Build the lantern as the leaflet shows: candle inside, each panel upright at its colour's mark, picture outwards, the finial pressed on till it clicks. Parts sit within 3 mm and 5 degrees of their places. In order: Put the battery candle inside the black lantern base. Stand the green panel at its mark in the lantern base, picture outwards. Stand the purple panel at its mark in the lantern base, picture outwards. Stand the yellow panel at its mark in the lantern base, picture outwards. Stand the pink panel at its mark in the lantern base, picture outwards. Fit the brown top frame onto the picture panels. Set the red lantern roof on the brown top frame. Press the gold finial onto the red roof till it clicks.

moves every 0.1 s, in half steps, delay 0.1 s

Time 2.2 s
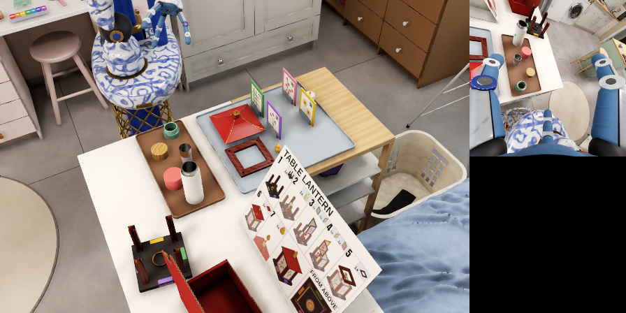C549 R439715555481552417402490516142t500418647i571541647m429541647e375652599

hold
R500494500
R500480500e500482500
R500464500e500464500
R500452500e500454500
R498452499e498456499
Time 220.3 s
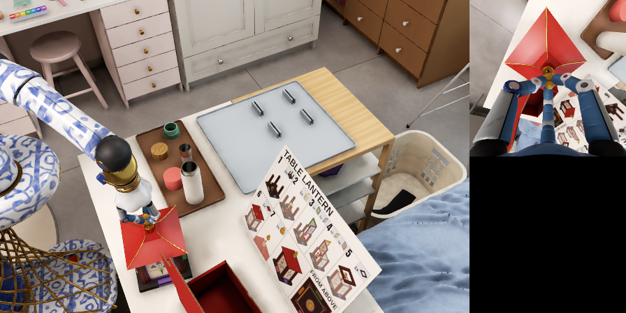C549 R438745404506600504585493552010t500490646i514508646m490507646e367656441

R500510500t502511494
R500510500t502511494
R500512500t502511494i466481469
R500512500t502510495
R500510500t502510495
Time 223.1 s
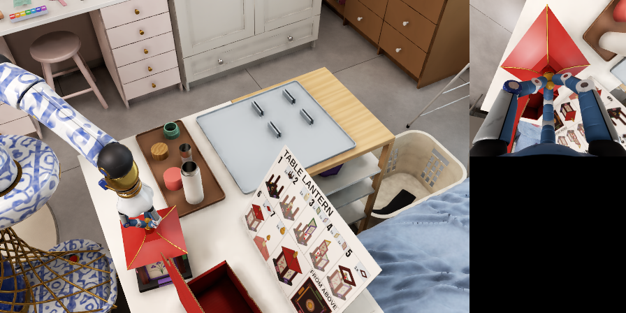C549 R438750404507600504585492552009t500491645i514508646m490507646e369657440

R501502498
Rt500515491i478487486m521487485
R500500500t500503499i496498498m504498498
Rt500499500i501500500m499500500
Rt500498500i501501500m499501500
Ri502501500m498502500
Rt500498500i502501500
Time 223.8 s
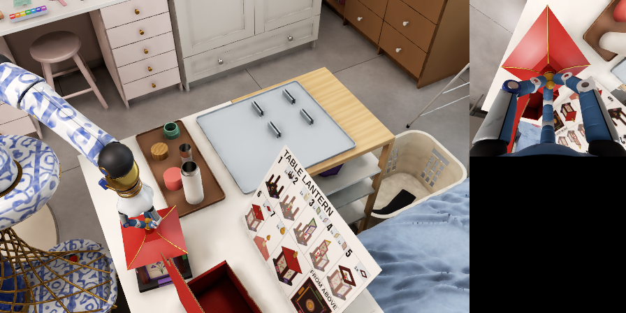C549 R438750404506600504585493552013t500488645i516509647m488508646e368657440

Rt500490501i507504500m492505500
Rt500487501
Ri504502500m494503500
Rt500496500i500499500
Ri499499500
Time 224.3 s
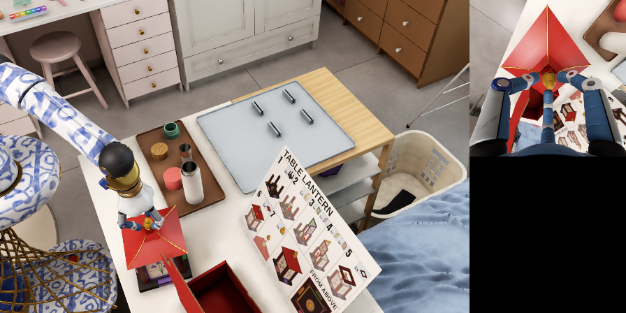C549 R438750404506600504585493552032t500476646i522513647m481512646e369657440

Rm499500500
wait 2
R500478500
R497454501
R485432504498500495500
R469424510495502487500t500496500i503502500m496502500
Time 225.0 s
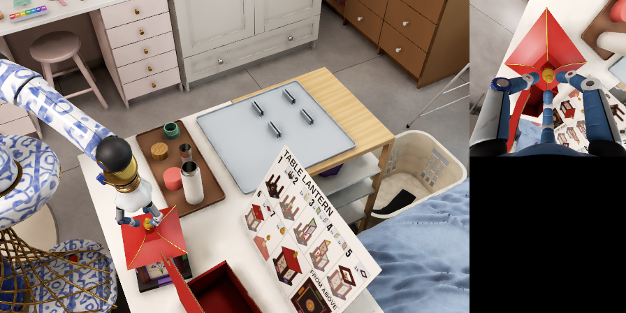C549 R438744404506600504585493552031t500476646i521512647m480512646e367656441

R448440518491502476500t500491500i508505500m491504500
R433464523489502471500t500486501i512507500m487507501
R428478525488504468500t500484500i514508500m486508500
R431482522487504470500t500489500m490506500
R436484520487504470500t500494500
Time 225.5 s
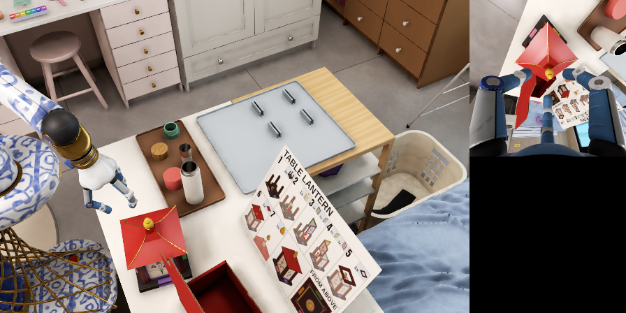C549 R424731409530595493583477551061t500461646i533519647m467519647e341641448

R443486518488502473500
R456488515490502478500
R471492511493502486500
R487498505496502494500
hold
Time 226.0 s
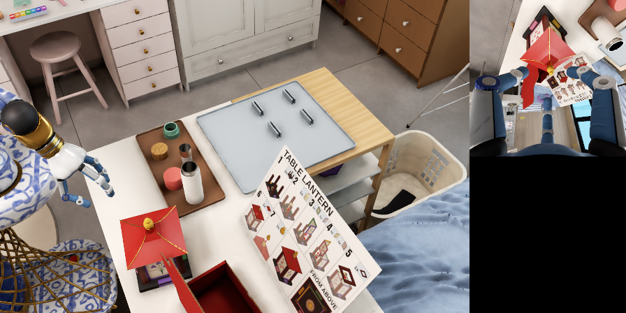C549 R413727413549586484578465552069t500457647i537521647m463521646e316637453

R500500500
hold
hold
hold
hold
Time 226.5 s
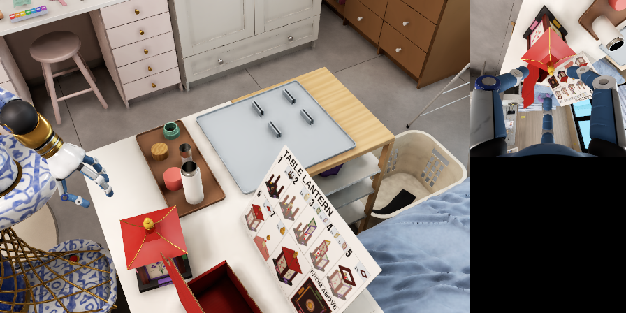C549 R412727413549586484578466552070t500457647i537521647m463521646e315637454

hold
hold
hold
hold
hold
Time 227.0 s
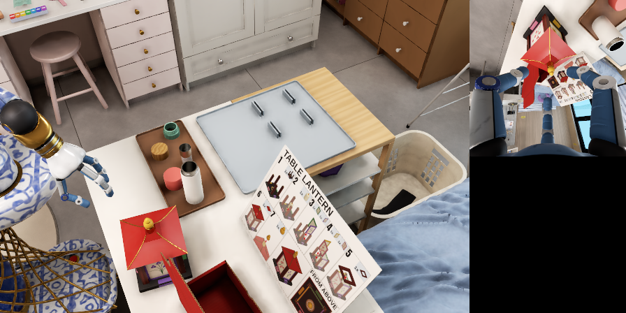C549 R412728413549586484578466552070t500457647i537521647m463521646e315637454

done
